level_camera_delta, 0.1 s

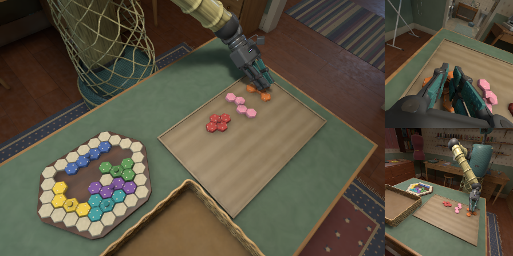R 292 622 576, 64 51 -57, -67 0 -74, 13. Camera 676, 6 85 52, 100 -7 0

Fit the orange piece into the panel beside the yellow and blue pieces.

R500493500500500500495
